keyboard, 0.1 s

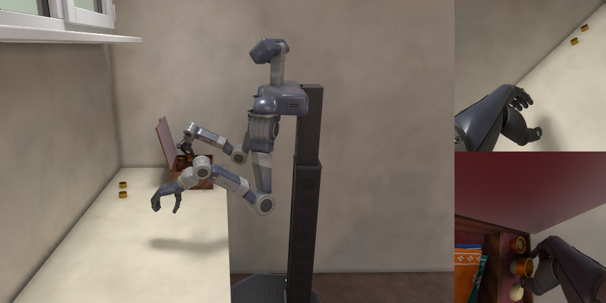R -226 628 1994, 32 87 38, -76 0 65, 22, tips 15 20 124, 15 70 125, 6 45 63, -10 42 56, -22 42 51. L -236 611 1239, -17 98 3, 97 18 -15, 49, tips 15 -15 125, 21 -79 125, 4 -79 125, -13 -80 121, -28 -82 109. Base. Camera 1542, 0 29 96, 100 0 0

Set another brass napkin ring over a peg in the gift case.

R> f2 x15 L> x1
